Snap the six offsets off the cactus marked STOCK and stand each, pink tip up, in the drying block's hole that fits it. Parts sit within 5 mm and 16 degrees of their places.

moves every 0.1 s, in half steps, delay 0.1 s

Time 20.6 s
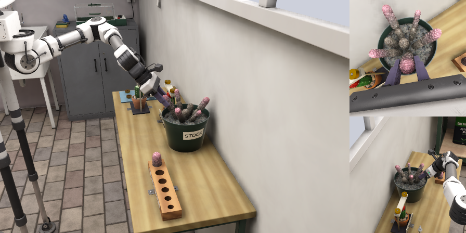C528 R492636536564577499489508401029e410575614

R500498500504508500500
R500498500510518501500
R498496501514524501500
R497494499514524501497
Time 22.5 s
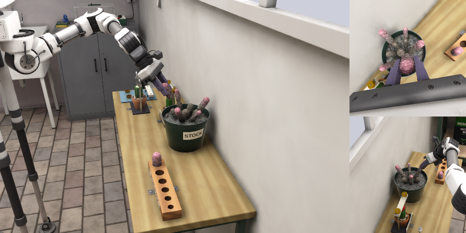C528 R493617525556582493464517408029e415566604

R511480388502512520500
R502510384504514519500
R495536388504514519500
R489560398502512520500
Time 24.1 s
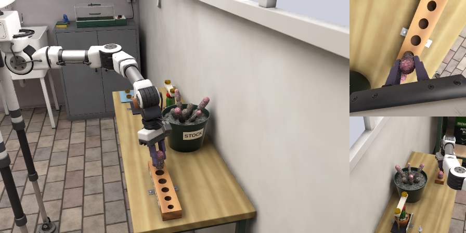C528 R485663474513598489436500423029e435593559

hold
R500516500501500502500
R498534501502500503500
R498544501
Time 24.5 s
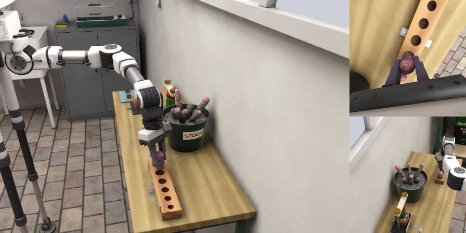C528 R485665474512599489436499423029e435595559

R500540500
R500530500
R500522500
R500512500
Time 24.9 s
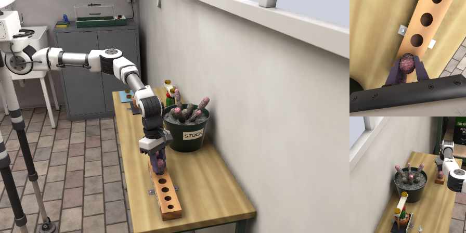C528 R485672474511599489436499423029e435598558

hold
hold
R500500500500500500514
hold
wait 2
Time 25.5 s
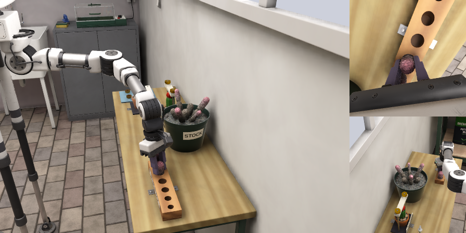C528 R485673474511599489436499423029e435599558

hold
hold
R500496500
R501480502
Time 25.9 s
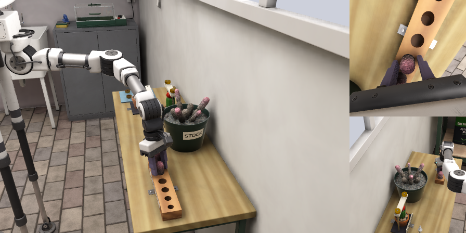C528 R485673474511599489436499423043e435598558

R503458505500498500500
R514432513500490496500
R528414521498482492500
R544406533496476489500
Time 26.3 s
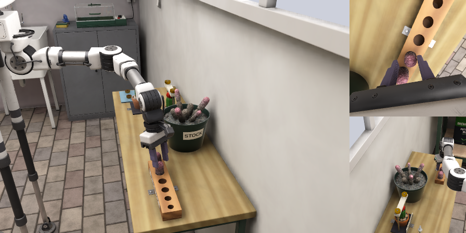C528 R488661476515598490441500419043e435592560

R555410545495472487500
R565418555494470485500
R567426563494470485500
R569434571495472487500
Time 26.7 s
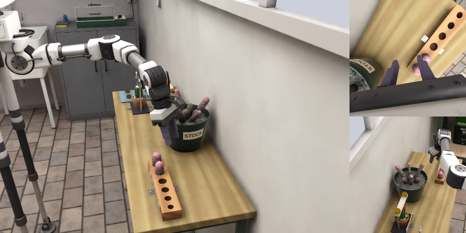C528 R500644487527596490459502409043e433583567

R568440577495472487500
R566446582494470485500
R563452588496470484500
R560454595497470486500
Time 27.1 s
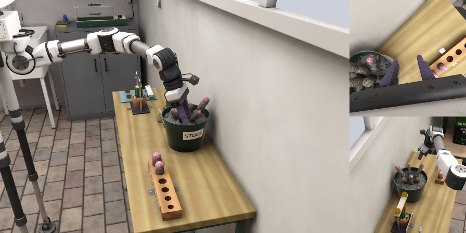C528 R514633503538592493478502402043e431578575

R556458597495470487500
R550464602494470485500
R545468605494472485500
R536476601496476489500
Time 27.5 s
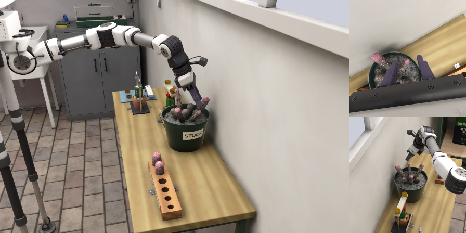C528 R524625524548588498499499400043e428575584

R529484594497480490500
R518498570499488494500
R511506544
R505508520500498500500
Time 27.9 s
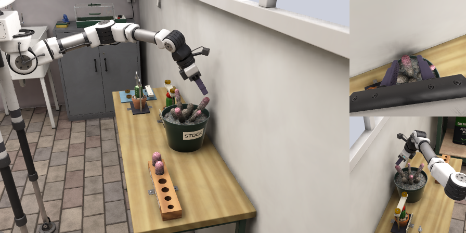C528 R528623538551586502508497400043e425574590

hold
hold
hold
R504520500502500499500
R508540498
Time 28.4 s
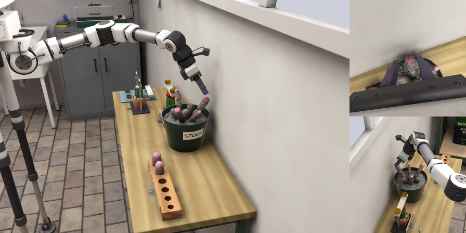C528 R529624540551586502509497400043e425575591

R508556498
R506554499
R504544500
R504532500
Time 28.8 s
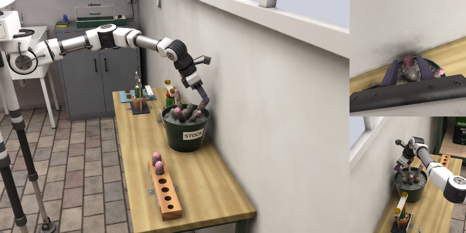C528 R530635539552586503509498400043e427580590

hold
R500506500
hold
R500500500500500500481
hold
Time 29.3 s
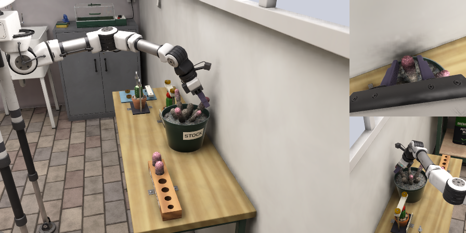C528 R531638539552586503509498400043e427582590

hold
hold
hold
hold
R500500500503496501500
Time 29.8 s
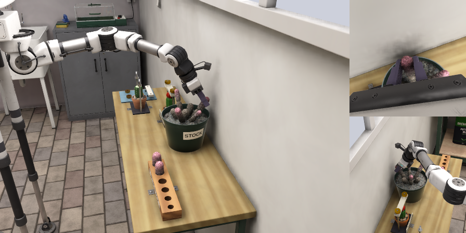C528 R531638539552586503509498400025e427582590

R500498500510488501500
R501498502514480501500
R501496502515478503500
R502496503513480502500
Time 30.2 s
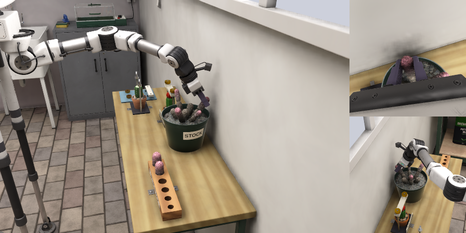C528 R531638540550585513518504402025e429580584

R504494503508486502500
R503494501504492500500
hold
hold
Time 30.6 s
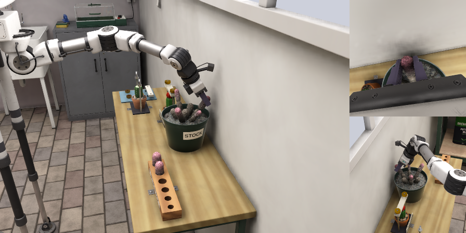C528 R531636540548585522527510404025e430579580

hold
R499486494
R496468484
R487448464502500495500
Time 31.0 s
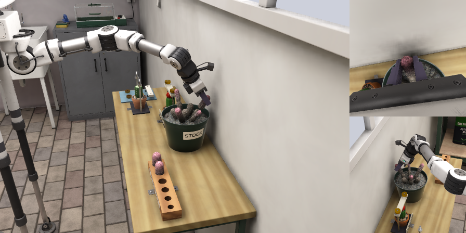C528 R531635539548585522527510404025e430578580

R476438445501500490500
R464438426501500486500
R459444418502500483500
R453458412502500483500
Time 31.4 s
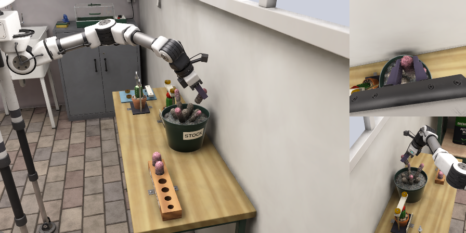C528 R526623527555581523527509404025e429572577

R450468406502500483500
R448482403502500483500
R448494403502500483500
R448506403502500483500
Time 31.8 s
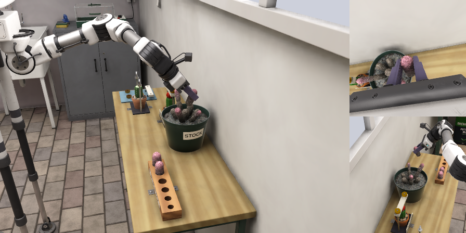C528 R514617506565572524528506404025e429565569

R449516405502500483500
R449530409503500485500
R450540411503500485500
R453552416502500483500
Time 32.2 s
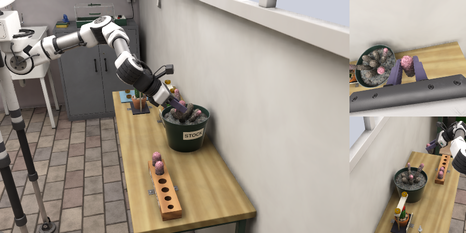C528 R505621490572564525529505404025e430566560

R456560421503500480500
R460570428504500482500
R465576433502500483500
R470586441502500483500
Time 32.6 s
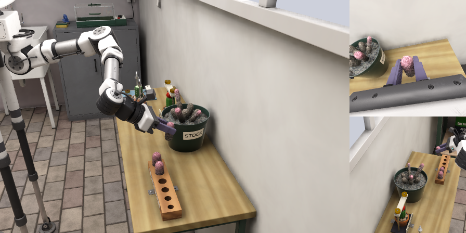C528 R496634474580554526529503404025e432573545

R473592451502500483500
R479592462501500486500
R484586472500500488500
R491572484501500493500
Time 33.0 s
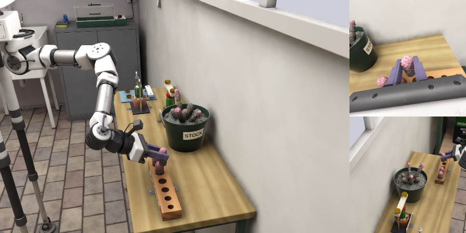C528 R491654464586544527530500404025e431589529

R496554493
R499528498
hold
hold
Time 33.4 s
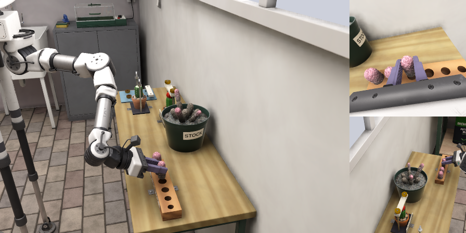C528 R490661463587542526529500404025e430594527

R501510502503500496500
R503522501502500492500
R503532501
R503532501
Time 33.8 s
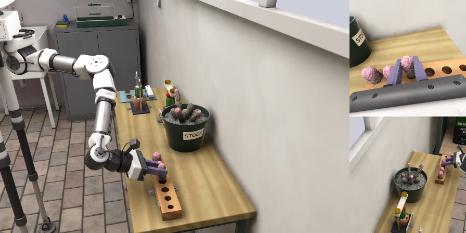C528 R491665463588539527529500404025e430597525

R500530500
R500526500
R499520498
R500514500
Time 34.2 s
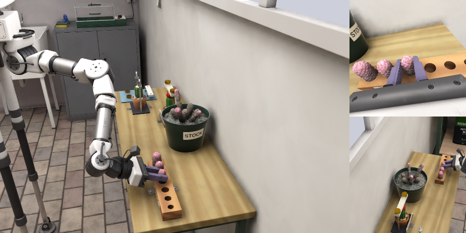C528 R491671463588539527529500404025e429601524

R500508500
hold
hold
R500502500500500500514
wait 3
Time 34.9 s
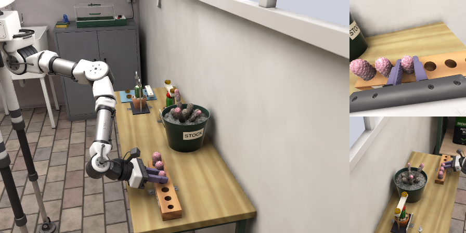C528 R491671463588539527529500404025e429601524

hold
hold
R497488499
R491470500501502502500
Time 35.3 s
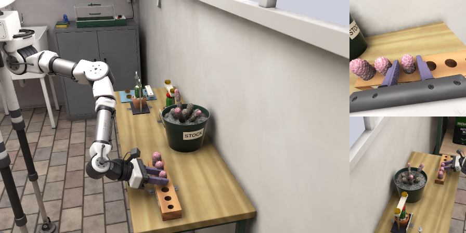C528 R491671463588539527529500404039e429601524

R485446502506506506500
R483424507514512513500
R484414516521516518500
R485416527523520521500
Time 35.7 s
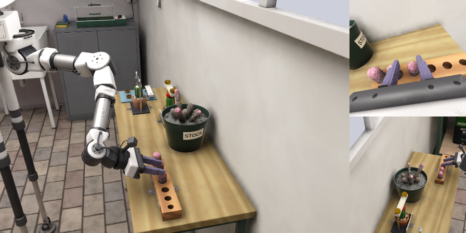C528 R487657465587544524522510403039e431589530

R488422536524520523500
R495426544526520522500e498414563
R499430551527522524500
R500434557527522524500
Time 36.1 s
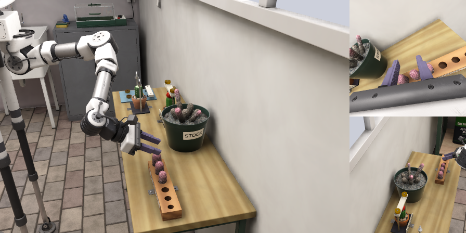C528 R486642473582553520504529404039e431572543

R504440564524520523500e491444578
R508446567524520523500e494472588
R510452572525520525500e497496593
R513456577527520524500e496510592
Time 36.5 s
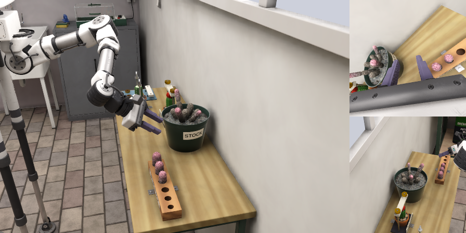C528 R487631487575563519484545412039e430565561

R517460580526520522500e490506585
R520468581526522522500e485496575
R524478580523520521500e486506570
R532494583522518520500e488512561
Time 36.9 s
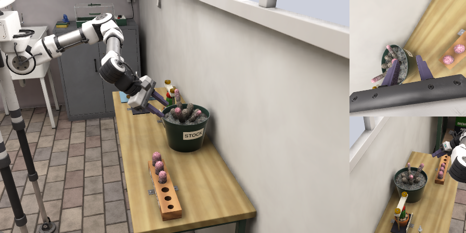C528 R491624503567571520464555425039e427566577

R533510571518512515500e491514546
R529520548509508509500
R518522524
R510512510
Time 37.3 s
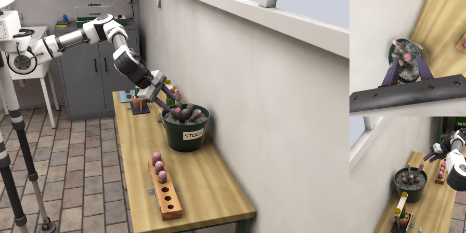C528 R496627514563575521455558432039e426569584

R504504503502500499500
R500500500
hold
R504506503
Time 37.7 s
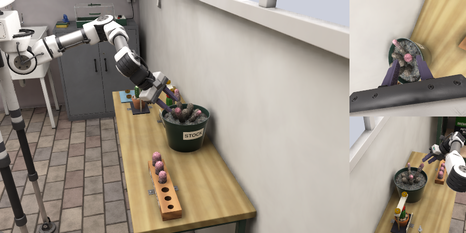C528 R497628514563574522455558432039e426569584

R515518510501498502500
R524532514500498504500
R526538518
R522536515
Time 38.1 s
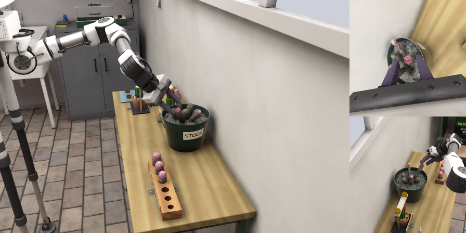C528 R501633516562575522455557432039e427572584

R517526514
R509516509
hold
R500502500
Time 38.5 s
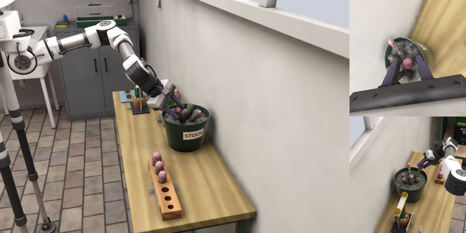C528 R503637518562575522455557432039e428574585

R499500498500500500481
hold
hold
hold
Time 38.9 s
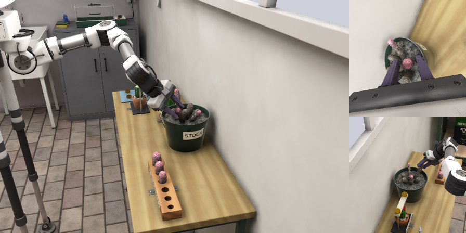C528 R503637518562575522455557432028e428574585

hold
hold
R501500502500502500500
R502498499503508505500
R502498499506516510500
